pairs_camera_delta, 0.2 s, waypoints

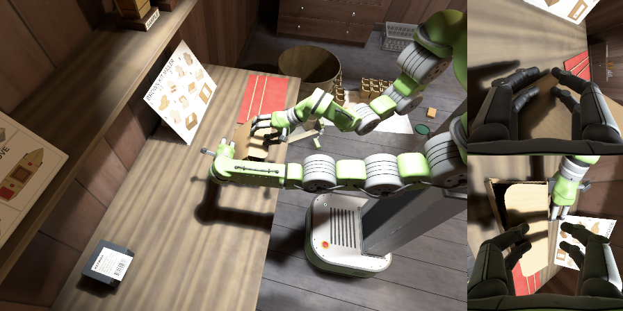R 99 -77 984, -64 32 70, -75 -48 -46, 49, tips 18 -32 147, 18 33 147, -18 33 147, -18 -33 147. L -39 -30 1122, -1 -32 95, 38 -88 -29, 18, tips 19 17 147, 18 -17 146, -18 -17 147, -18 17 146. Base. Camera 996, -3 -56 -83

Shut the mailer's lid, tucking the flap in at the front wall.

R: position x=+3 y=+12 z=+15 rotation rx=-0.1 ry=+0.1 rz=-0.1 grip=+1 thumb thumb_x=+0 thumb_y=+0 thumb_z=+0 index index_x=+0 index_y=+0 index_z=+0 middle middle_x=+0 middle_y=+0 middle_z=+0 ring ring_x=+0 ring_y=-1 ring_z=+0 | L: position x=+0 y=+0 z=+0 grip=+1 thumb thumb_x=+0 thumb_y=+0 thumb_z=+0 index index_x=+0 index_y=+0 index_z=+0 middle middle_x=+0 middle_y=+1 middle_z=+0 ring ring_x=+0 ring_y=+0 ring_z=+0 | base forward=+0 left=+0 turn_left=+0.0
